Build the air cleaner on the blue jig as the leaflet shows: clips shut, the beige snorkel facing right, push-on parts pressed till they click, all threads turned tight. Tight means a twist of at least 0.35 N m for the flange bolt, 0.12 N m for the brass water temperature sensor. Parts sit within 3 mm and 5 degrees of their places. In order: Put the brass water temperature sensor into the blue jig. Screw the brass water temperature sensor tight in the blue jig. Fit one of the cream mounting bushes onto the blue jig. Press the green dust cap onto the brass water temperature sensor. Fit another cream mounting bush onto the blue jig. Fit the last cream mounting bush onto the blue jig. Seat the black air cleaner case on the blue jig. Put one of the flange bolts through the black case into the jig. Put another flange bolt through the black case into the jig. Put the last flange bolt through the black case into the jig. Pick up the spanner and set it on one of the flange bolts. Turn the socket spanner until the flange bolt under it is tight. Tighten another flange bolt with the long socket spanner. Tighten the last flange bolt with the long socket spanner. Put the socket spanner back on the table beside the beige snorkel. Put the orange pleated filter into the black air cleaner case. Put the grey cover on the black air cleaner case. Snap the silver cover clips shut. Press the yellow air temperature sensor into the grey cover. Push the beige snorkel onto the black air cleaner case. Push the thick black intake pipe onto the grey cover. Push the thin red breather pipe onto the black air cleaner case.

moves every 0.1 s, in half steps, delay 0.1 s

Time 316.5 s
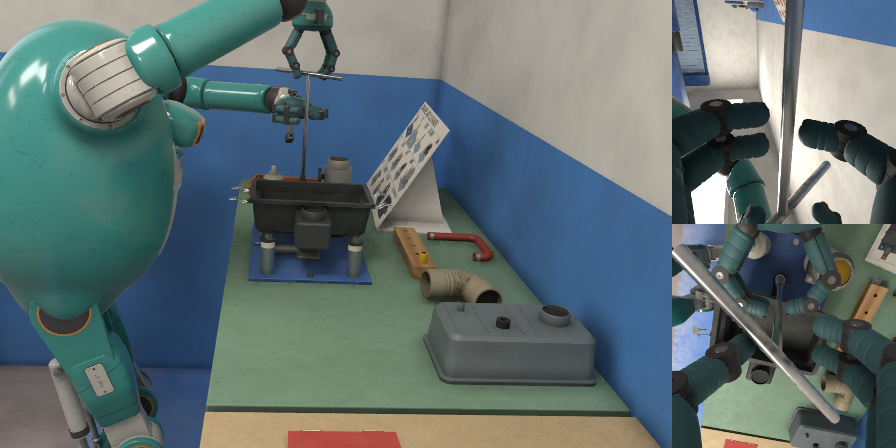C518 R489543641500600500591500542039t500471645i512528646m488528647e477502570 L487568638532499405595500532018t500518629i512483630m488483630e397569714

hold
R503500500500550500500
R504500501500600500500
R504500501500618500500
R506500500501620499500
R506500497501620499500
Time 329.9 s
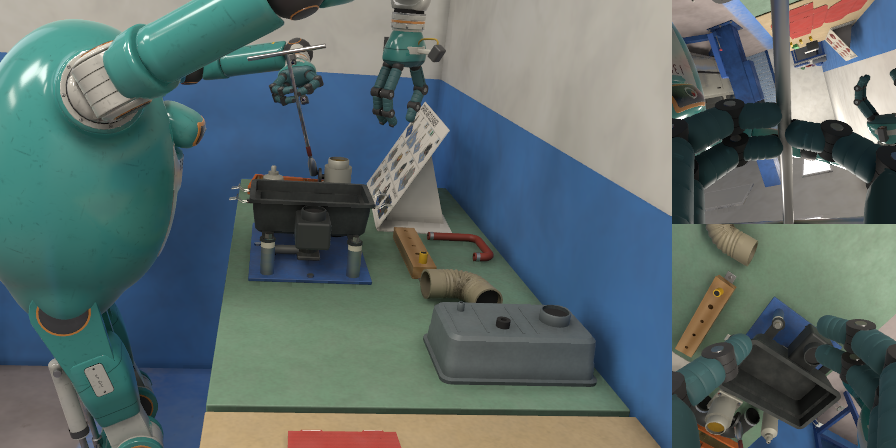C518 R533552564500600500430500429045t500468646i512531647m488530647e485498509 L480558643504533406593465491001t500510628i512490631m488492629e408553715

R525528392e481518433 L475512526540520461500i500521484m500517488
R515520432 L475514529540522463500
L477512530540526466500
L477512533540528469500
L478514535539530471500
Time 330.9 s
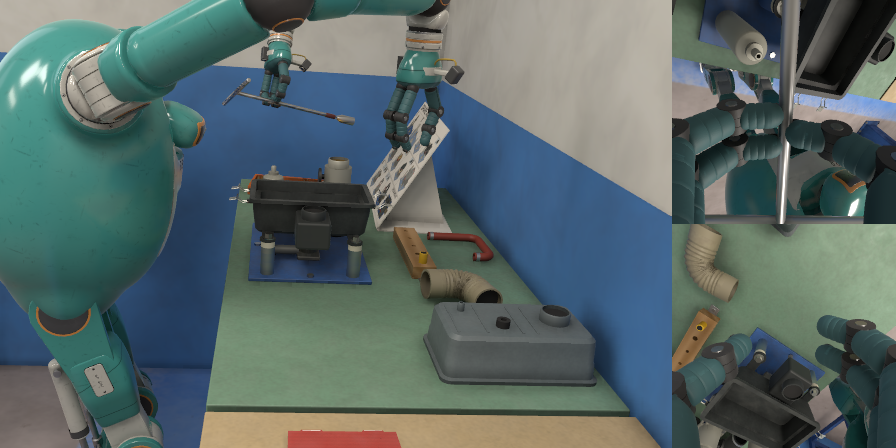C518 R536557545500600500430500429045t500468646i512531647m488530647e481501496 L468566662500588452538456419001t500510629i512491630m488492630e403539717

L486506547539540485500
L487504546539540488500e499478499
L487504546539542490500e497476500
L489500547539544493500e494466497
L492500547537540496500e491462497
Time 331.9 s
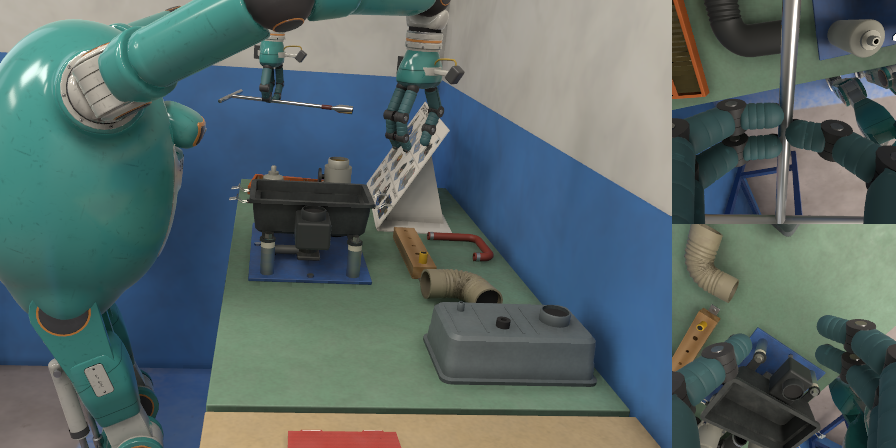C518 R537557545500600500430500429045t500468646i512531647m488530647e481501496 L463569681499600499482499402001t500510629i512492630m488492630e401529716

B500500496
B500501489
B500502481
B501503473
B501504465
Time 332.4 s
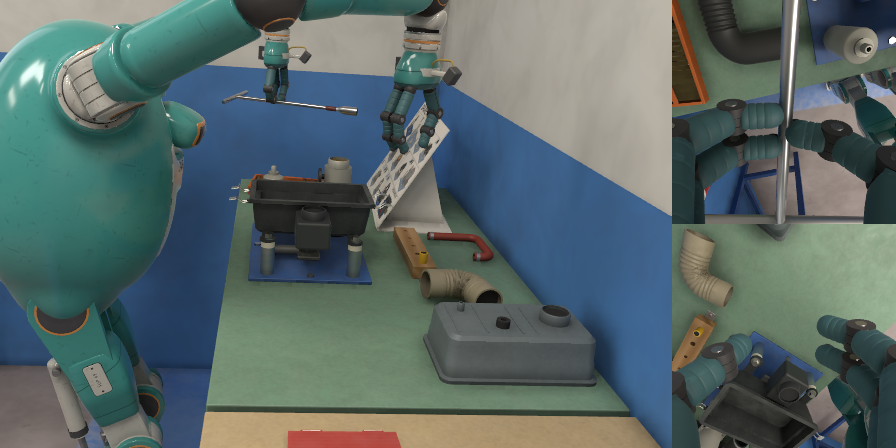C518 R535557541500600500428500431045t500468646i512531647m488530647e478501493 L466569679499600499480499402001t500510629i512492630m488492630e405529717

B501504458
B501504452
B501505445
B501506440
B502507434
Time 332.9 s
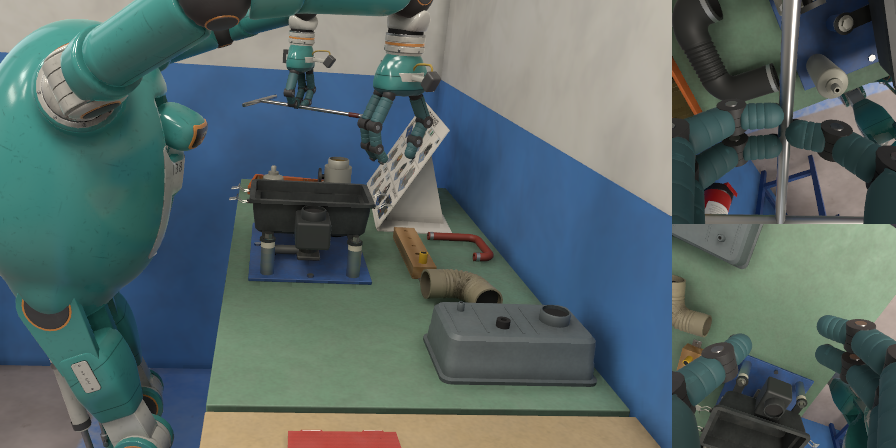C518 R526557520500600500417500444045t500468646i512531647m488530647e462501483 L481569668498600500464499407001t500510629i512491630m488492630e427529715

B502507429
B502507426
B502508423
L499498499500500497500 B502508421
B502508418
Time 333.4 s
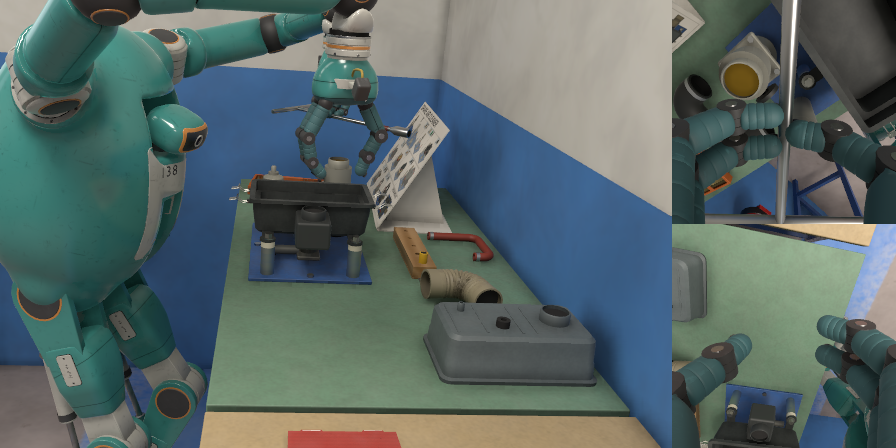C518 R502557488500600500404500471045t500468646i512531647m488530647e433501471 L503569641498600500438499422001t500510629i512492630m488492630e462529704

R500500500 B502508416
B502508417
B502508419
B503508419
B502507421
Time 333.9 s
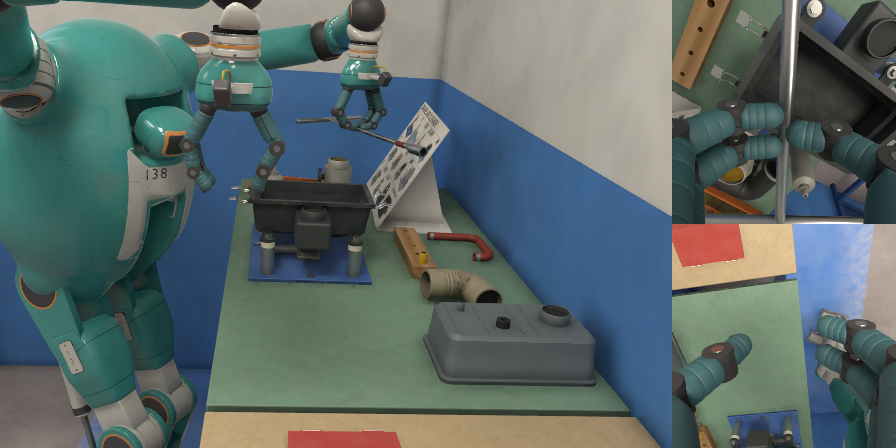C518 R467557463500600500400500502045t500468646i512531647m488530647e397501468 L516569609499600500416499445001t500510629i512492630m488492630e496529682

B502507424
B502507429
B502507432
L501498501 B501506437
B501506443
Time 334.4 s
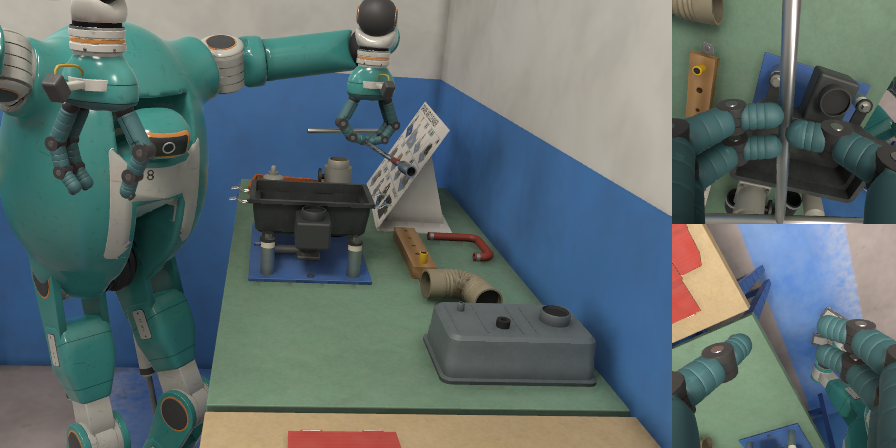C518 R432557450500600500404500530045t500468646i512531647m488530647e365501476 L518569578499600501405499470001t500510629i512492630m488492630e520529652

B501505449
B501504455
B501503463
B501503470
B501503478
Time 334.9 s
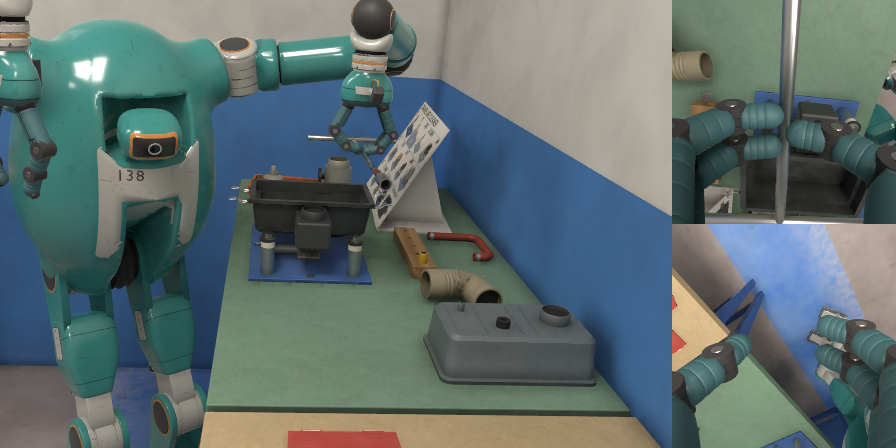C518 R408557448500600500411500546045t500468646i512531647m488530647e345501485 L516569559499600501401500487001t500510629i512492630m488492630e530529630

B500502485
hold
hold
hold
hold
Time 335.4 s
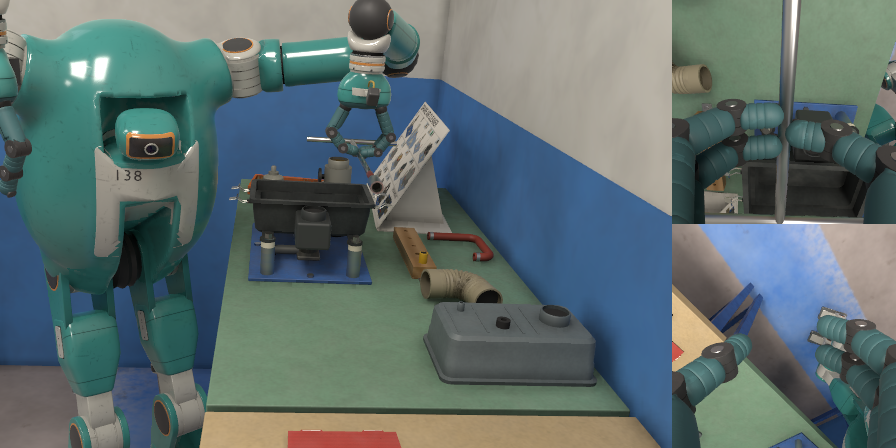C518 R404557448500600500413500549045t500468646i512531647m488530647e341501488 L515569555500600501400500490001t500510629i512492630m488492630e533529624

hold
hold
hold
L545512523
L591526547
L611532558500500500500
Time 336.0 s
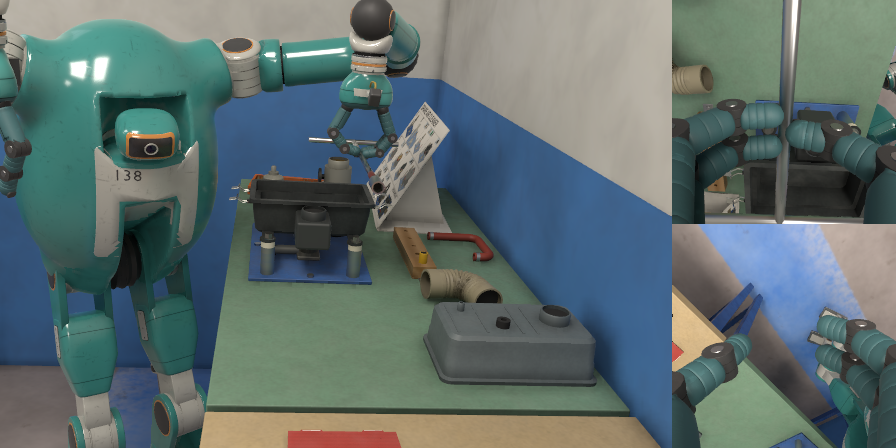C518 R404557448500600500413500549045t500468646i512531647m488530647e341501488 L515569555499600500400499491001t500510629i512492630m488492630e533529627

L611530558
L608528555
L605528555
L605530555
L609532556
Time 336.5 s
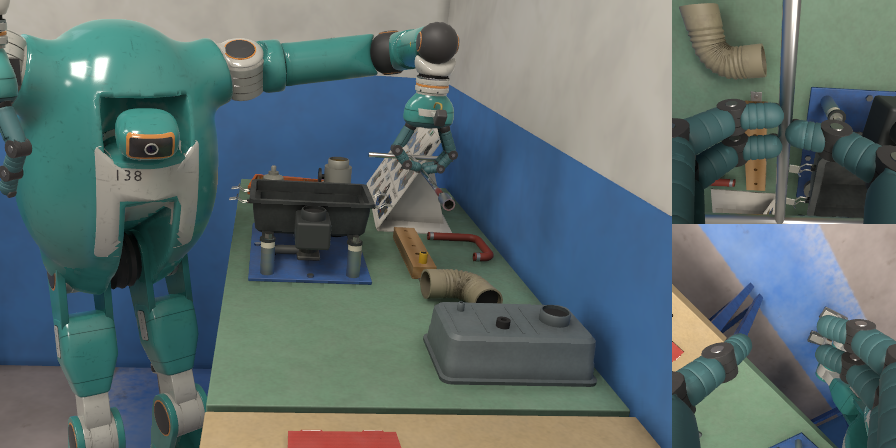C518 R404557448500600500413500549045t500468646i512531647m488530647e341501488 L548579572499600501400499491001t500510629i512492630m488492630e531530643

L608530555
L605534555501502499500
L591550547
L576572539e507524487
L556596528e505532489
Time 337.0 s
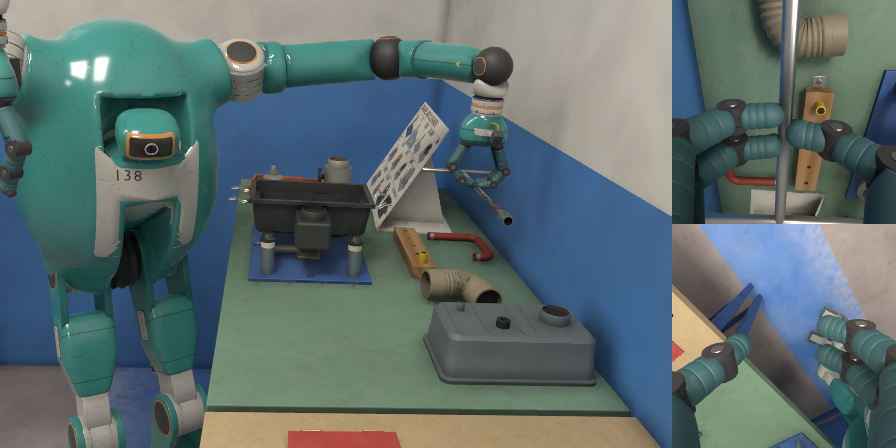C518 R404557448500600500413500549045t500468646i512531647m488530647e341501488 L576589587499600502400499492001t500510629i512492630m488492630e531533645

L539612517e505544486
L529618513e505550483
L524618512
L516612507
L509592503
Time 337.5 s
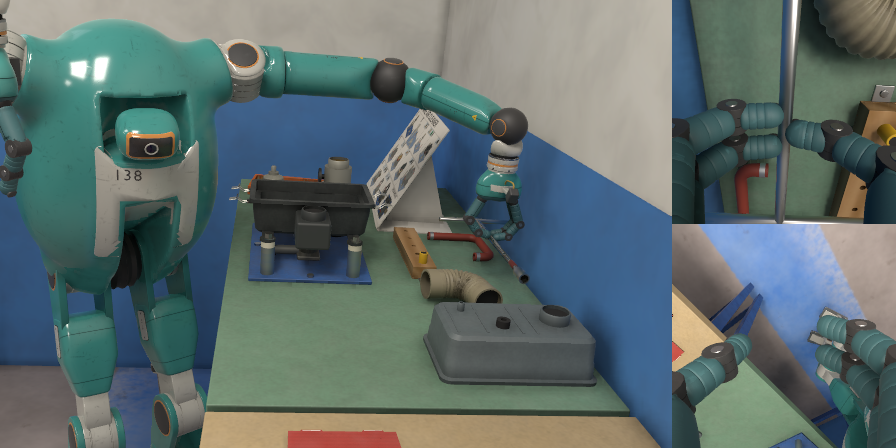C518 R404557448500600500413500549045t500468646i512531647m488530647e341501488 L587619593499600502400499492001t500510629i512492630m488492630e532546640

L503552500
L500516500
hold
L499498499
L499502499
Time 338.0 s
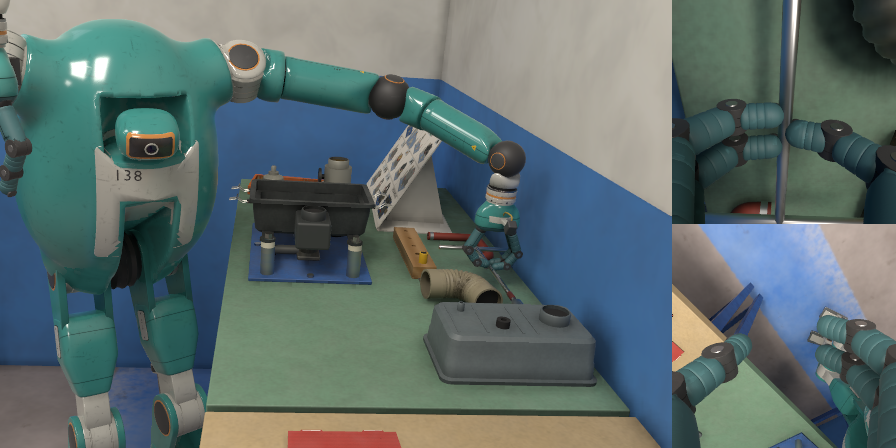C518 R404557448500600500413500549045t500468646i512531647m488530647e341501488 L588632594499600502400500492001t500510629i512492630m488492630e532552637

L500522497499500499500
L498542496
L497544497497500500500
L499530499
L500512500
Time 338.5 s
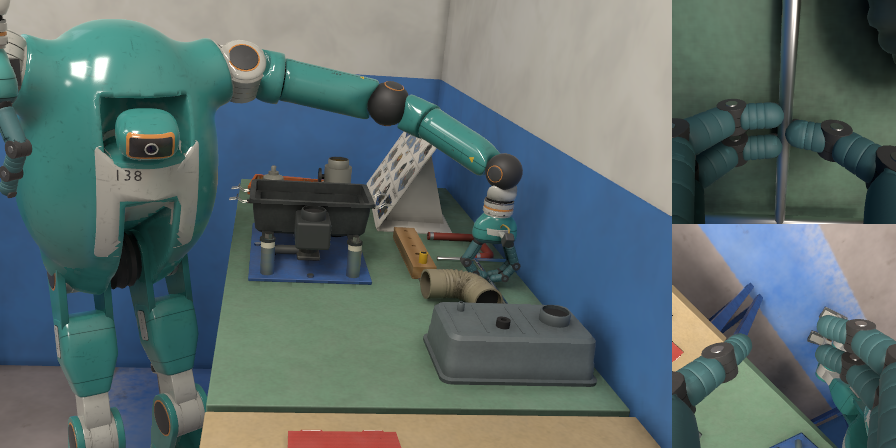C518 R404557448500600500413500549045t500468646i512531647m488530647e341501488 L588639593500600501400500492001t500510629i512492630m488492630e532556635

hold
hold
hold
L500498500500500500500
hold
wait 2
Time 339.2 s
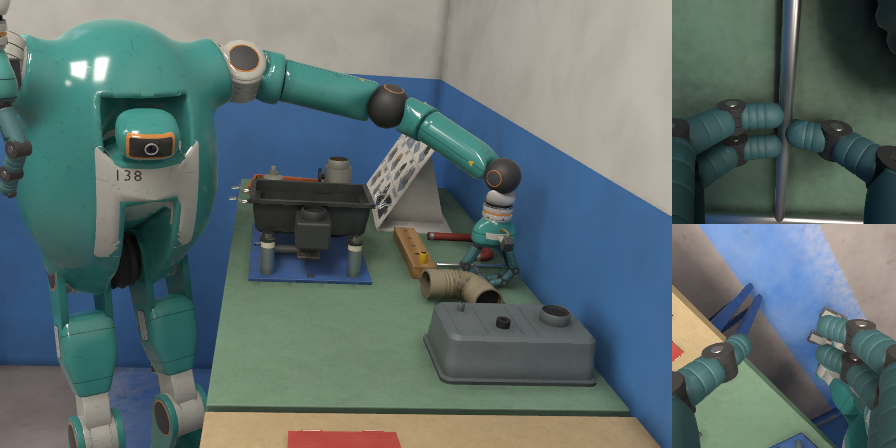C518 R404557448500600500413500549045t500468646i512531647m488530647e341501488 L588641593500600500400500492001t500510629i512492630m488492630e532557636

L500500500t500483489i500517488m500516489
Lt500493496i500508496m500507496
Lt500501500i500499500m500499500
Lt500502500i500498500m500498500
Lt500503500i500497500m500497500
Lt500504500i500496500m500496500
Lt500510501i500490500m500489500
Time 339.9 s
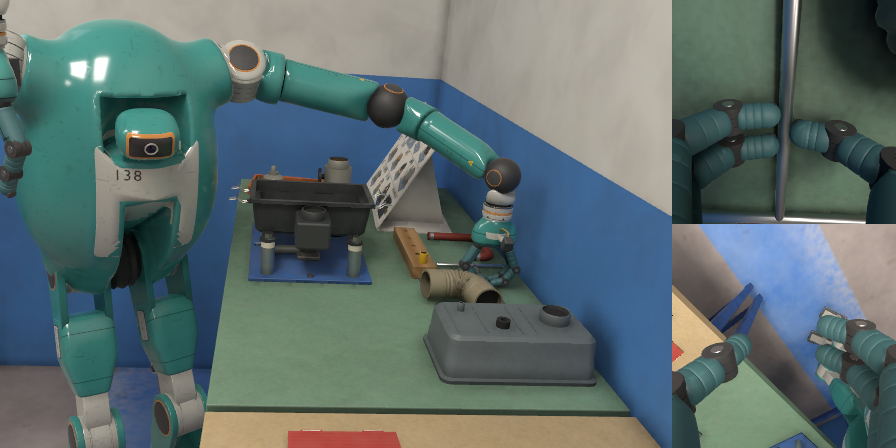C518 R404557448500600500413500549045t500468646i512531647m488530647e341501488 L588640593500600500400500492006t500513629i512489630m488489630e532557636

Lt500508500m500491500
Lm500494500
hold
hold
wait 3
L500460500500498500500
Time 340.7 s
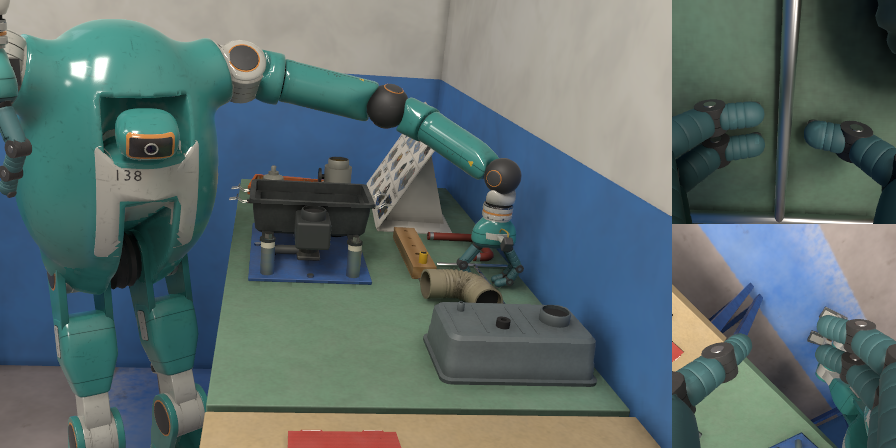C518 R404557448500600500413500549045t500468646i512531647m488530647e341501488 L588641593500600500400500492024t500521629i512480630m488480630e532557635

L497420497500492500500
L478404488500472500500
L456416480501452501500
L443426473501436501500
L438436469501426501500
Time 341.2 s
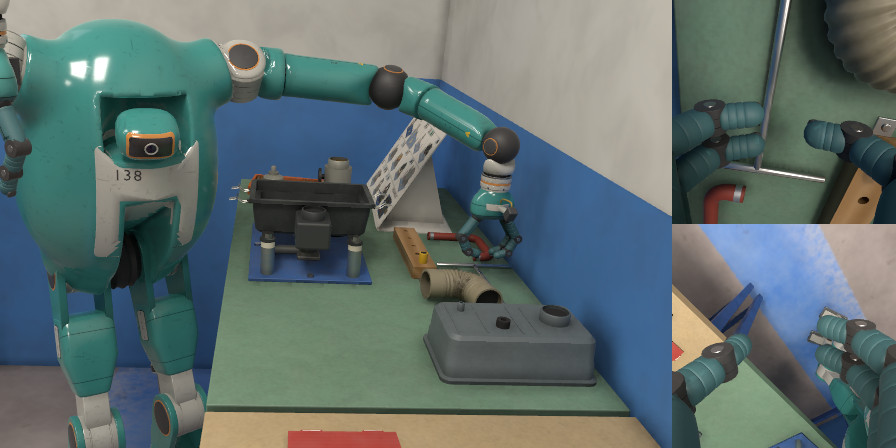C518 R404557448500600500413500549045t500468646i512531647m488530647e341501488 L583623591500600501404501472024t500521629i512480630m488480630e532546642

L437442468500422503500
L437442468499422501500
L437442468499422501500
L437444468500422503500
L437442468500422503500
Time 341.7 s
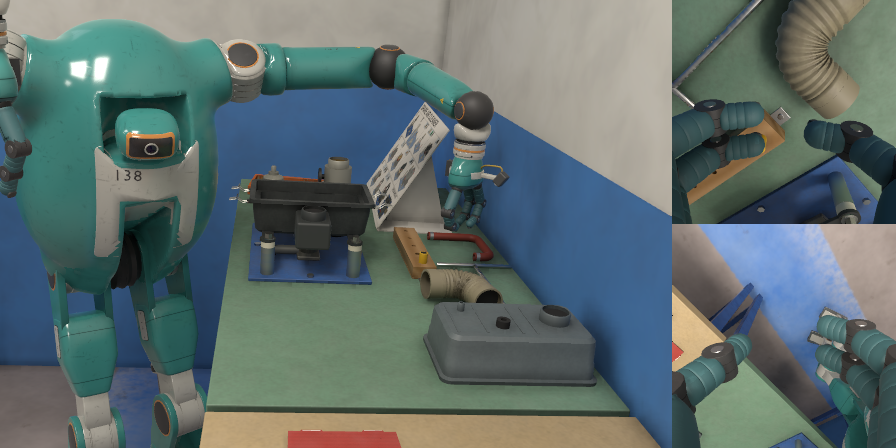C518 R404557448500600500413500549045t500468646i512531647m488530647e341501488 L566606582501600501445501416024t500521629i512480630m488480630e531537647

L437442468501422501500
L435442469501422501500
L435444469500422500500
L437442468500422500500
L437444468500424503500
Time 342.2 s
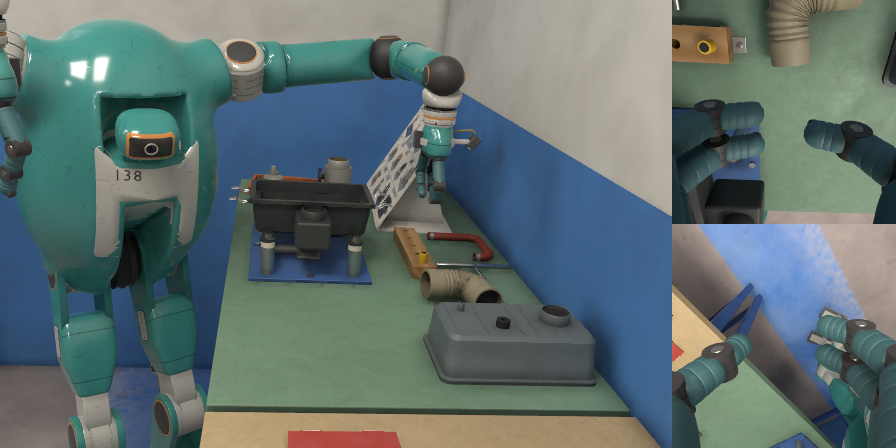C518 R404557448500600500413500549045t500468646i512531647m488530647e341501488 L549590573501600501515501401024t500521629i512480630m488480630e531532645

L437444468500424503500
L437442468500422500500e503482467
L437442468500422500500e503480465
L435442469501422501500e503482459
L435444469500422503500
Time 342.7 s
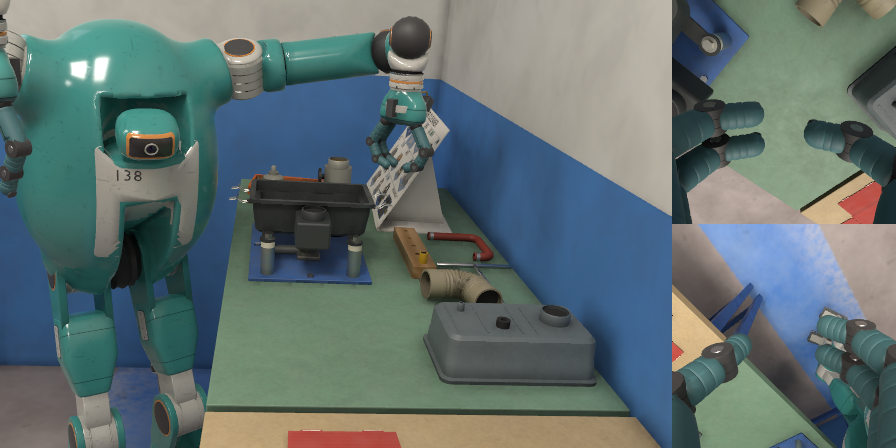C518 R404557448500600500413500549045t500468646i512531647m488530647e341501488 L532574564501600501577500436024t500521629i512480630m488480630e532528637

L435442467500422500500
L437444468500424500500
L440448471500428500500e492462456
L464468483501454501500e491466478
L489488495
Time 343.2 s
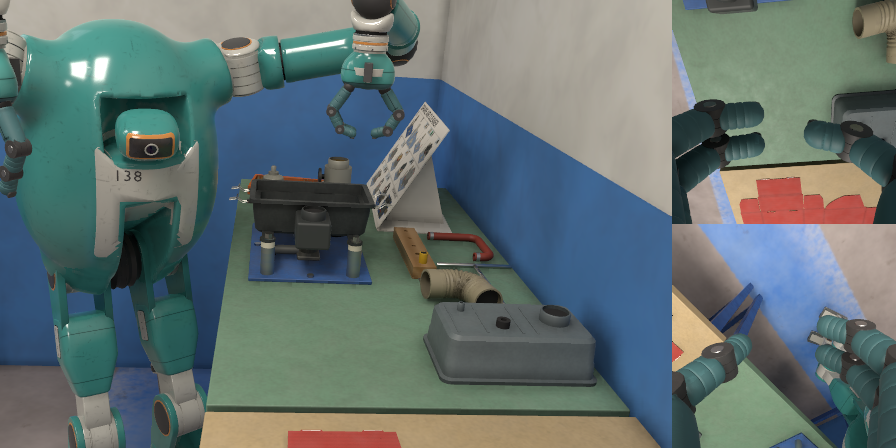C518 R404557448500600500413500549045t500468646i512531647m488530647e341501488 L514559556501600501600499502024t500521629i512480630m488480630e531521625

L500500500499496501500
hold
hold
L500500500
B500500504
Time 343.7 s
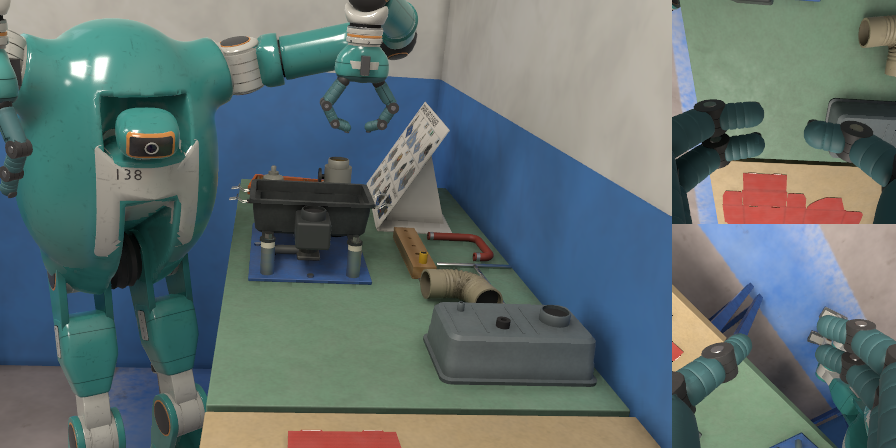C518 R404557448500600500413500549045t500468646i512531647m488530647e341501488 L513558555500600501600500509024t500521629i512480630m488480630e530519624

B499500511
B499500519
B499499527
B498499535
B498499542
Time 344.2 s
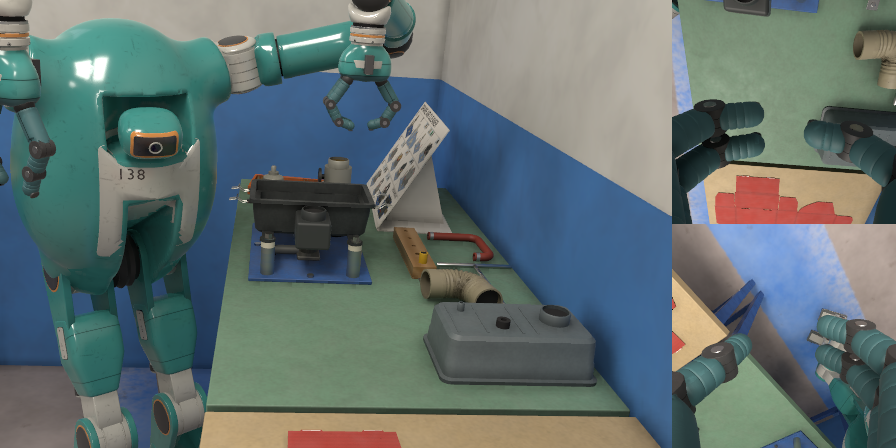C518 R411557449500600500410500544045t500468646i512531647m488530647e347501486 L515558561500600501599500515024t500521629i512480630m488480630e529519631

B498499549
B497499555
B497499560
B497499566
B497499571
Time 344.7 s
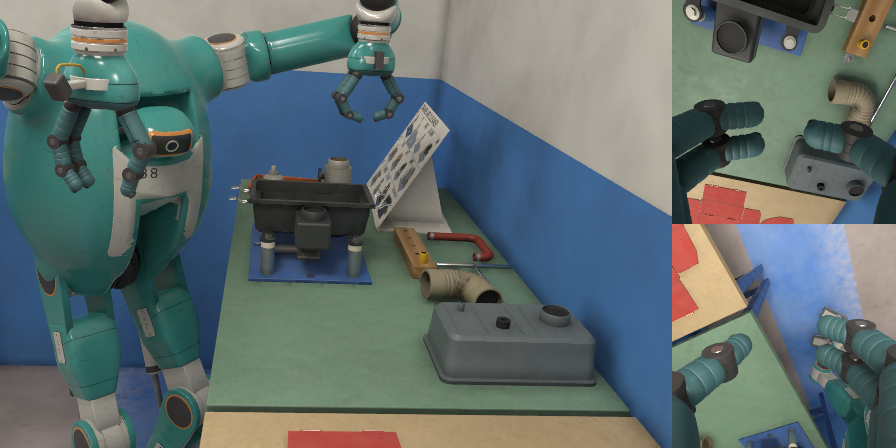C518 R438557454500600500403500526045t500468646i512531647m488530647e368501478 L518558585500600501594500533024t500521629i512480630m488480630e518519656

B496499575
B496498577
B496498579
B496498582
B496498582
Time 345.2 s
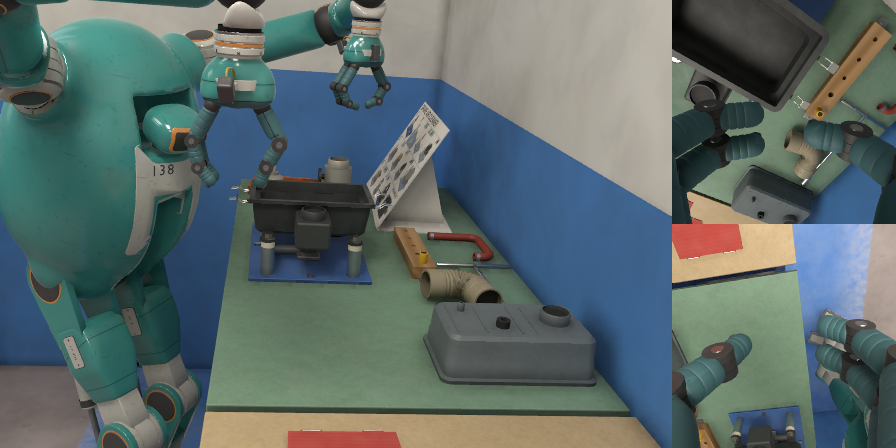C518 R475557472500600500400500498045t500468646i512531647m488530647e401501475 L515558620500600501581500559024t500521629i512480630m488480630e495519688

B496498584
B496499582
B496499580
B496498578
B496498575
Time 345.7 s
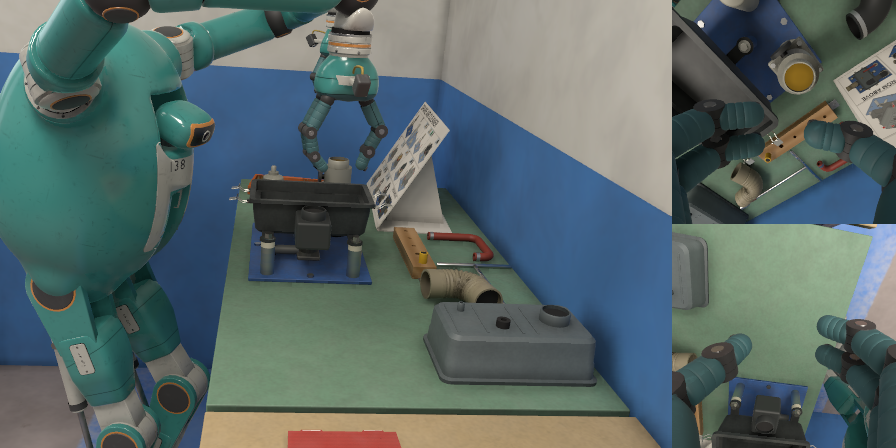C518 R505557499500600500405500470045t500468646i512531647m488530647e437501482 L502558652499600501561500579024t500521629i512480630m488480630e460519714

B497499572
B497499567
B497499562
B497499556
B497499550
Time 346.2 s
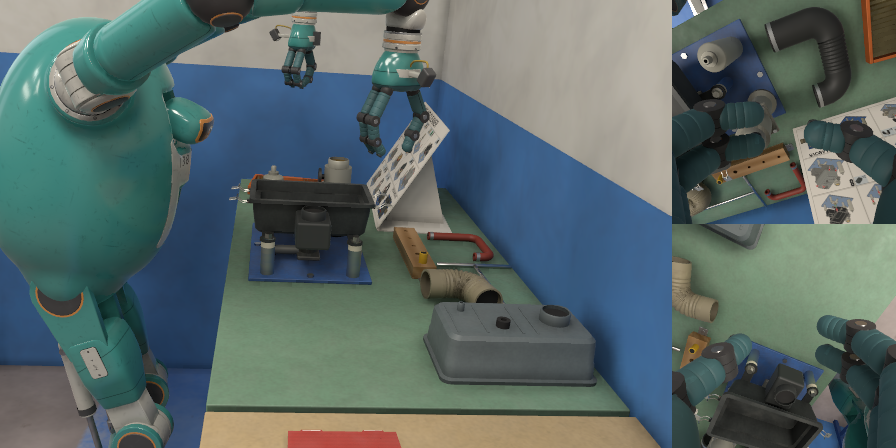C518 R528557535500600500418500443045t500468646i512531647m488530647e464501497 L480558681499600500536500593024t500521629i512480630m488480630e426519727

B498499543
B498499537
B499499530
B499500522
B499500513
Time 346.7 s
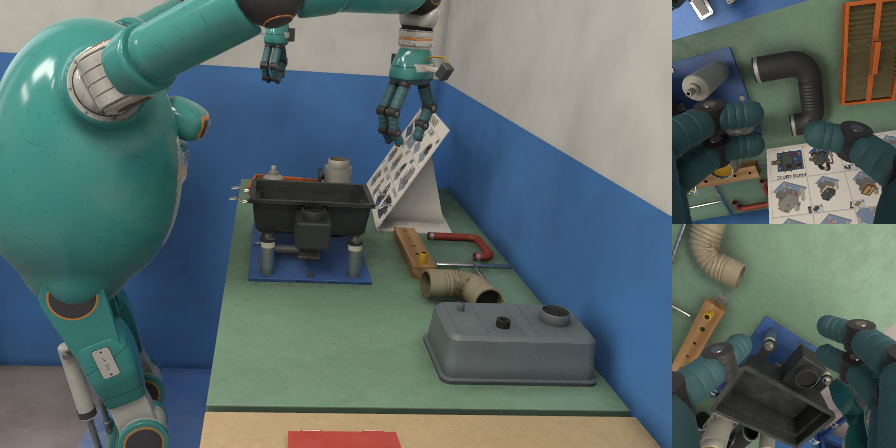C518 R535557557500600500428500431045t500468646i512531647m488530647e478501509 L465558693499600500521500598024t500521629i512480630m488480630e404519730

B500500506
hold
hold
hold
hold
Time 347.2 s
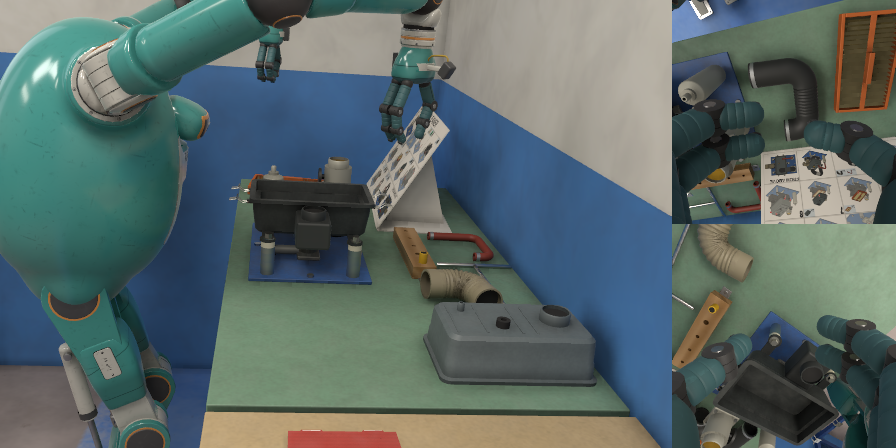C518 R536557560500600500429500429045t500468646i512531647m488530647e480501511 L462558694499600500518500598024t500521629i512480630m488480630e401519730

hold
Lt500505506i500495506m500495506
Lt500519515i500480515m500479515
Lt500540517i500461517m500460517
Lt500546510i500456510m500455510
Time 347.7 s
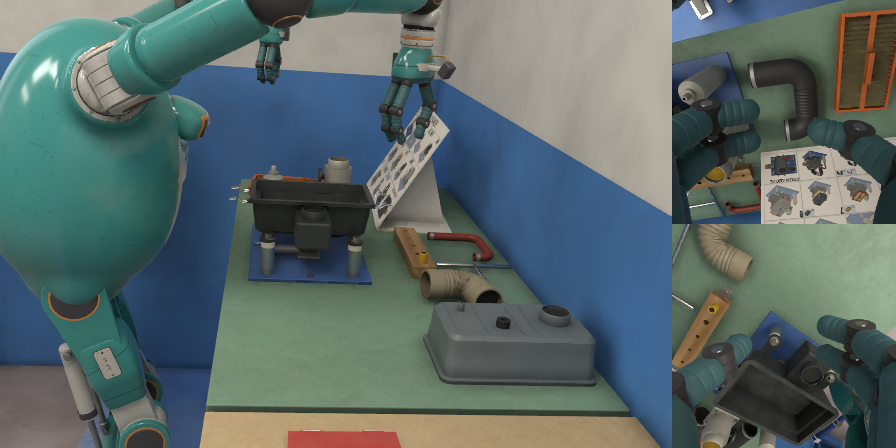C518 R536557560500600500429500429045t500468646i512531647m488530647e480501511 L462558694499600500518500598038t500528636i512473637m488473638e401519730

Lt500533502i500470502m500470502
Lt500517498i500482498m500483498
Lm500493498
hold
L500502503500504500500t500497500i500503500m500502500
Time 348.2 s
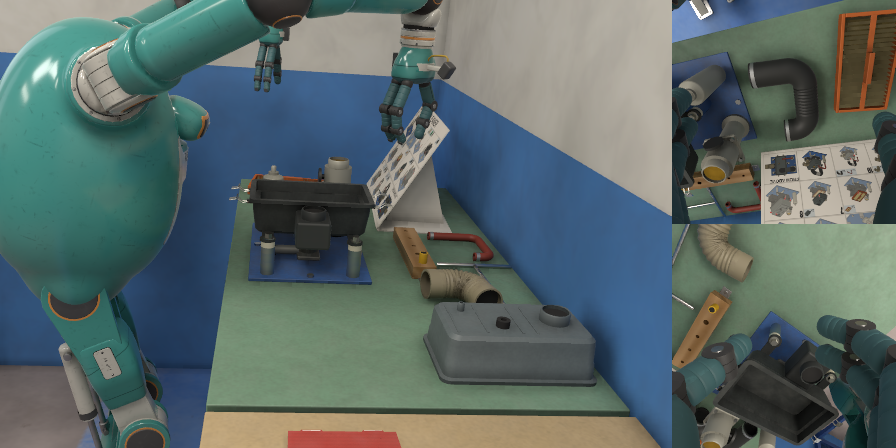C518 R536557560500600500429500429045t500468646i512531647m488530647e480501511 L462558694499600500518500598126t500574646i512427647m488428647e401519730

L505518515500528500500t500488500i500512500m500511500
L509534531500556500500i500512500m500512500
L511544541500572500500t500490499i500510499m500510499
L513544542500574500500t500493499i500511499m500510499
L514544541500576500500t500494500i500511500m500511500
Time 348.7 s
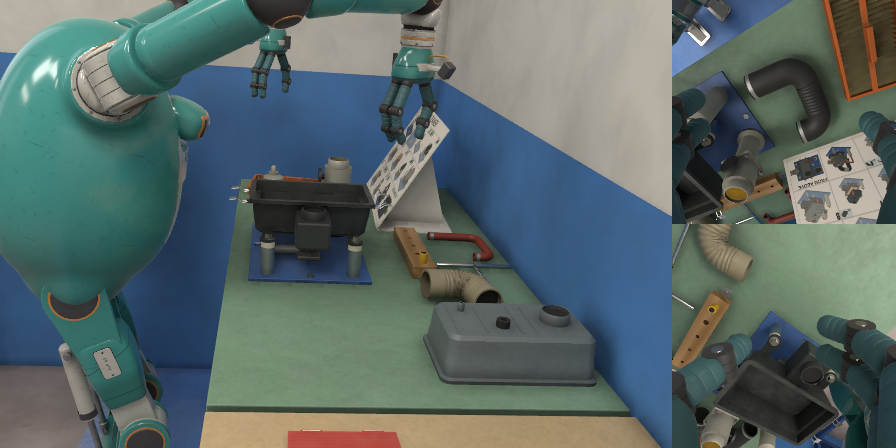C518 R536557560500600500429500429045t500468646i512531647m488530647e480501511 L464563699499600500545500589108t500564646i512438647m488438647e399523731

L512544539500576500500t500495500i500512500m500512500
L511544541500576500500t500494500i500513500m500512500
L511544541501574499500t500493500i500512500m500512500
L511544541501576499500t500492500i500512500m500512500
L513544542500576500500t500491500i500512500m500512500
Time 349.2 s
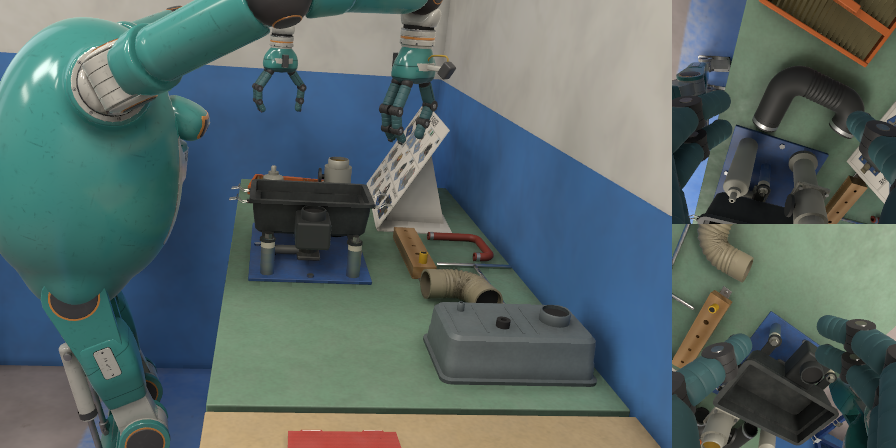C518 R536557560500600500429500429045t500468646i512531647m488530647e480501511 L467576711499600500595501532079t500553646i512457646m488456647e398530733

L512544539500576500500t500491500i500512500m500512500e499514501
L512544539500576500500t500491500i500505500m500505500
L511542541501574499500t500491500i500505500m500505500
L511544541501574499500t500488500m500503500
L511544541500576500500t500497500
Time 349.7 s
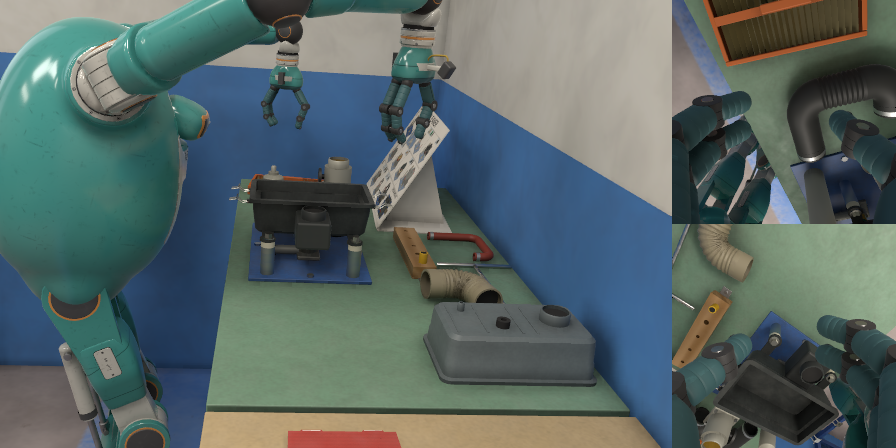C518 R536557560500600500429500429045t500468646i512531647m488530647e480501511 L470588722498600500593501462053t500540646i512470647m488469647e398535733

L511544541500576500500t500485497i500513497m500513497
L512544539500574500500t500495500i500501500m500501500
L513544542501574499500t500486497i500508498m500509498
L514544541501576499500t500502501i500494501m500495501
L512544539500574500500
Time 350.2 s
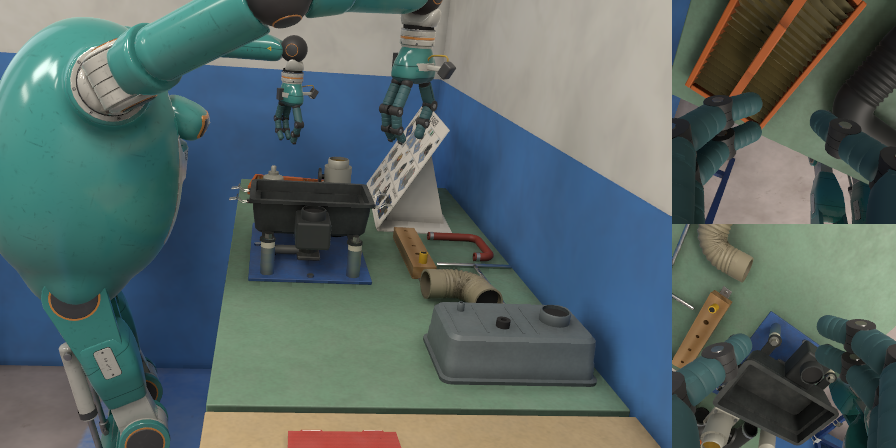C518 R536557560500600500429500429045t500468646i512531647m488530647e480501511 L473601734498600500546501411032t500526645i512477646m488476646e400541733

L509554534500566500500
L507564528501552499500
L503546517501530499500
hold
L500500500500502500500
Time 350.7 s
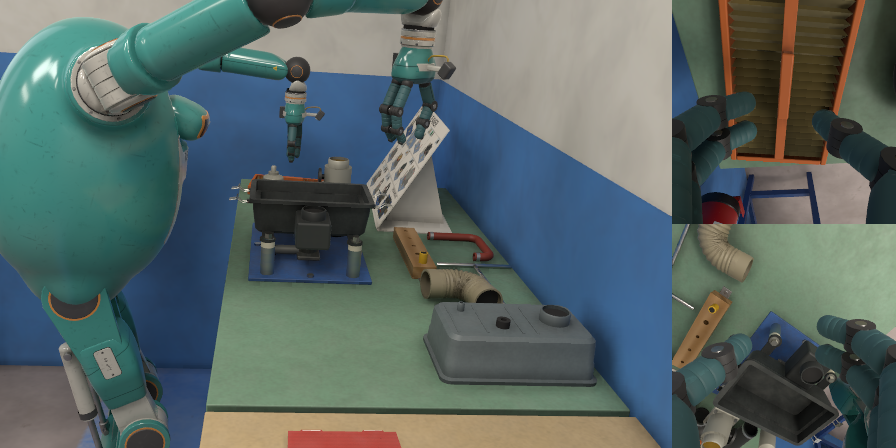C518 R536557560500600500429500429045t500468646i512531647m488530647e480501511 L475614742499600500496500400039t500529645i512472646m488473646e403547732

hold
hold
L501530496
L503558494
L501564496
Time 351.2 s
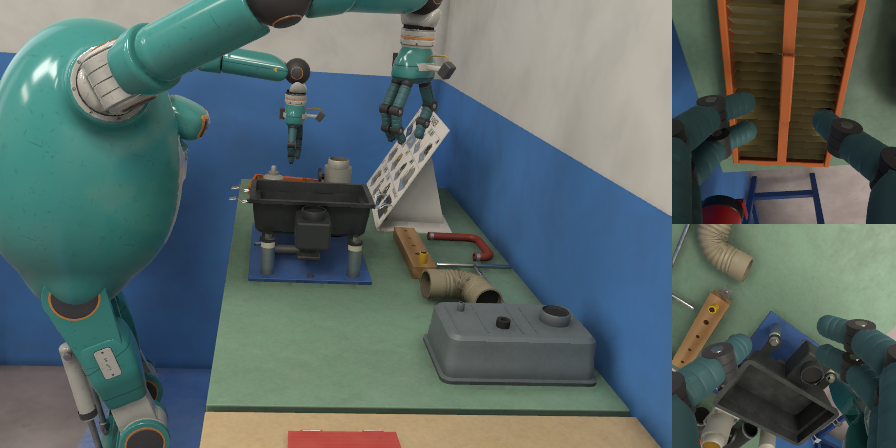C518 R536557560500600500429500429045t500468646i512531647m488530647e480501511 L476617742499600500495500400040t500529645i512472646m488473646e403548732

L500552500
L499540499
L499528499
L500514500
hold
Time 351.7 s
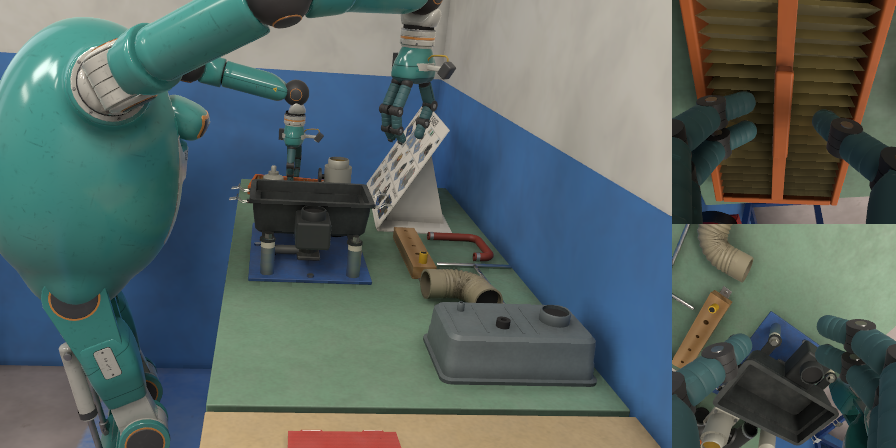C518 R536557560500600500429500429045t500468646i512531647m488530647e480501511 L475630741499600500495500400040t500529645i512472646m488473646e404554731

hold
L500500500
Lt500496500i500503500m500504500
Lt500495500i500504500
Lt500495500i500504500m500504500
Lt500495500i500504500m500504500
Lt500495500i500504500m500504500
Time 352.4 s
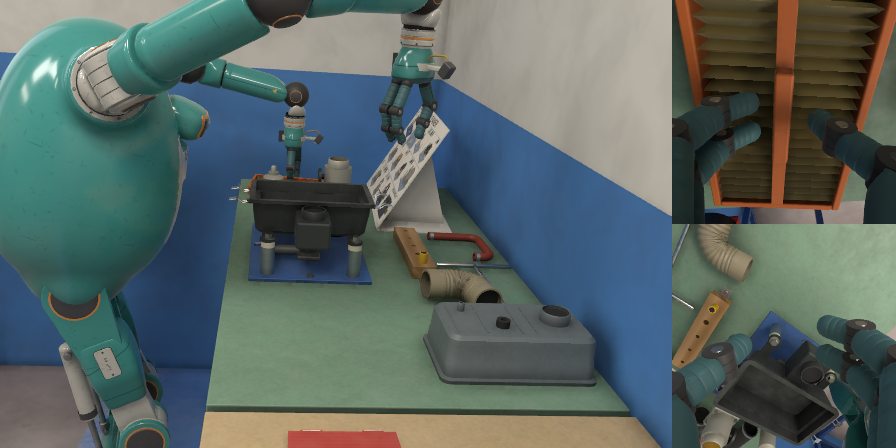C518 R536557560500600500429500429045t500468646i512531647m488530647e480501511 L475630741499600500495500400032t500525645i512475646m488476646e404555730

Lt500495500i500504500m500504500
Lt500495500i500504500m500504500
Lt500495500i500504500m500504500
Lt500495500i500504500m500504500
Lt500495500i500504500m500504500
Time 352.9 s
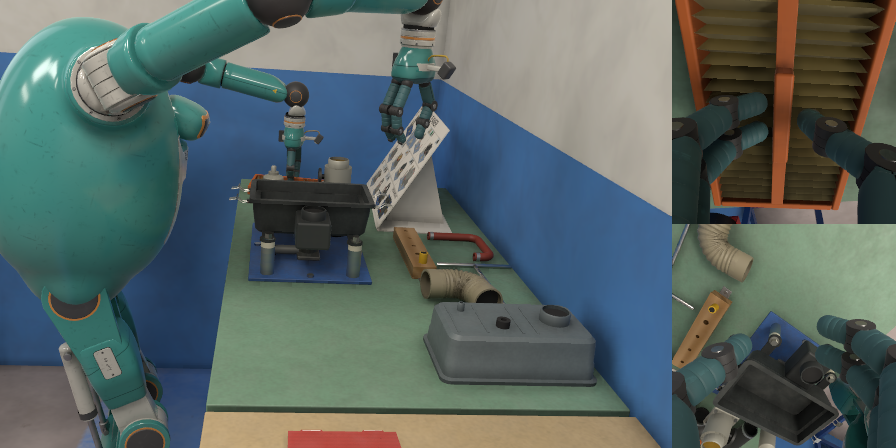C518 R536557560500600500429500429045t500468646i512531647m488530647e480501511 L475630741499600500495500400019t500517645i512481646m488482646e404555730

Lt500495500i500504500m500504500
Lt500495500i500504500m500504500
Lt500497500i500504500m500504500
Lt500501500i500501500m500499500
Lt500487494i500509497m500510496
Lt500474485i500519491m500520491
Lt500466477i500526486m500527486
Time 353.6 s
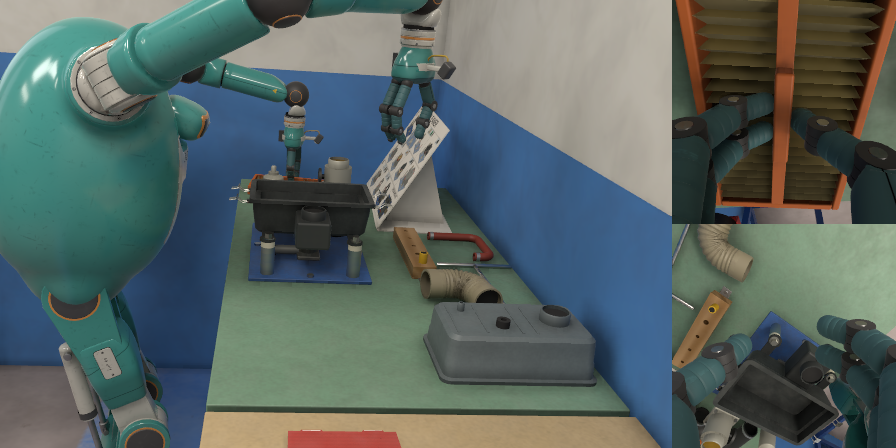C518 R536557560500600500429500429045t500468646i512531647m488530647e480501511 L475630741499600500495500400009t500512646i512486646m488486646e404555730

hold
Lm500527486
Lt500468479i500526487
hold
L501492499
L501454496
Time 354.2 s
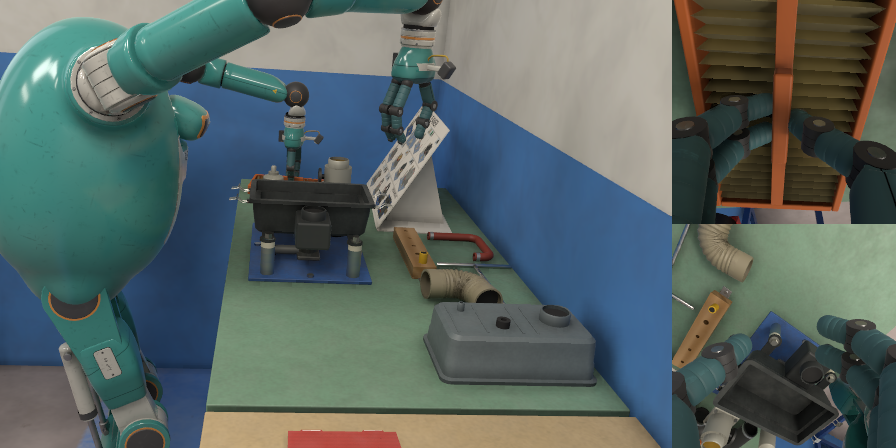C518 R536557560500600500429500429045t500468646i512531647m488530647e480501511 L475630741499600501495500400005t500509644i512487646m488487646e404555730

L502410489
L504386476
L503382465500498500500
L506382462
L506382462
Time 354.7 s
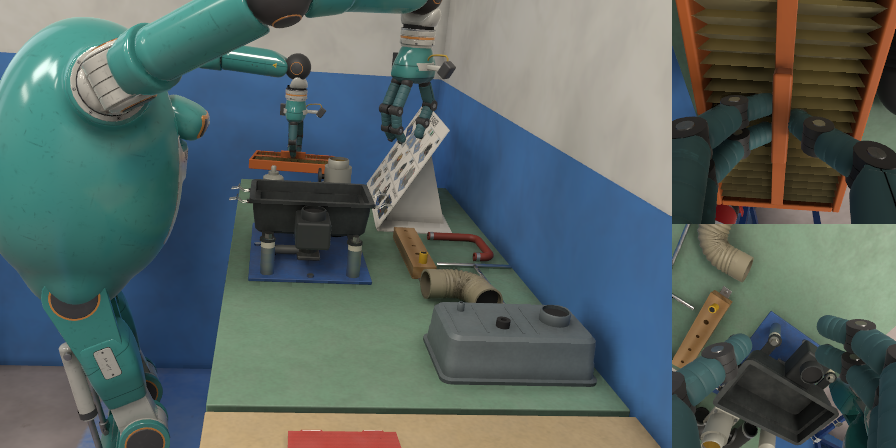C518 R536557560500600500429500429045t500468646i512531647m488530647e480501511 L476608736499600501495501400005t500509644i512487646m488487646e403545732

L506382456499498501500
L507388449
L509418426500498500500e524464489
L513448399500498500500e532476486
L516474383499496501500e542490482
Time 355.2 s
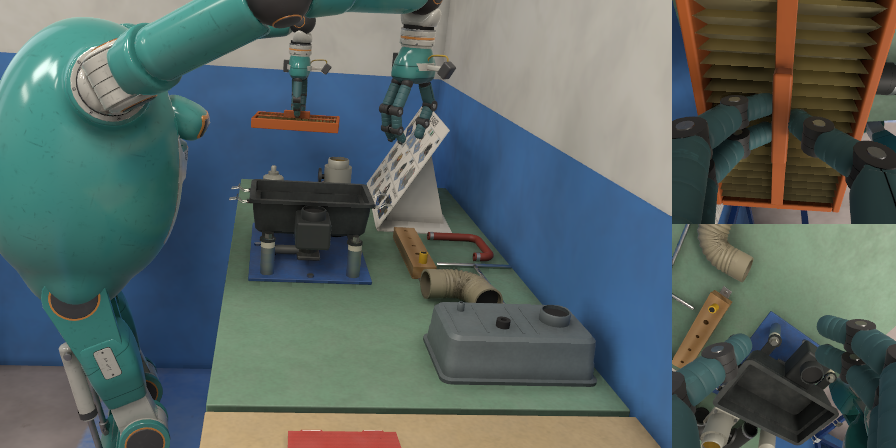C518 R536557560500600500429500429045t500468646i512531647m488530647e480501511 L479579722500600501497501400005t500509644i512487646m488487646e406533730

L518488376
L518496376500496500500
L518498376500496500500
L518498376499496501500
L516500375499496501500e561482453
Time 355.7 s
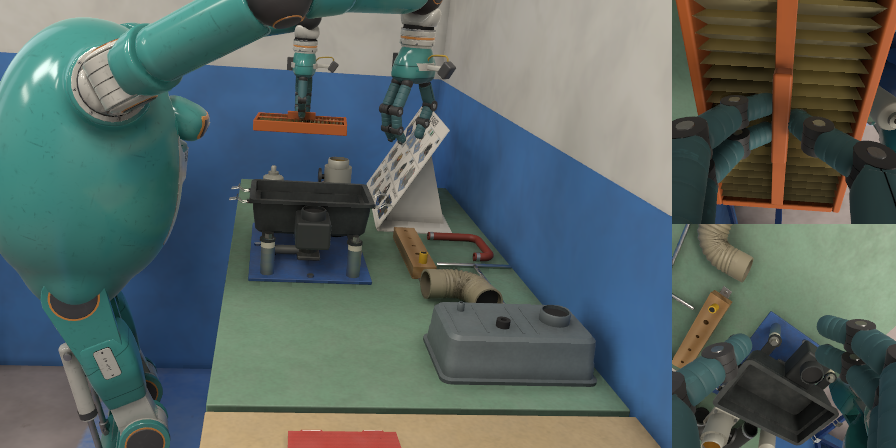C518 R536557560500600500429500429045t500468646i512531647m488530647e480501511 L483575689499600501501501400005t500509644i512487646m488487646e420532724

L516500375499496499500e561474447
L516498375499496499500e562484440
L516502378
L518500376500496500500
L516504378500496500500
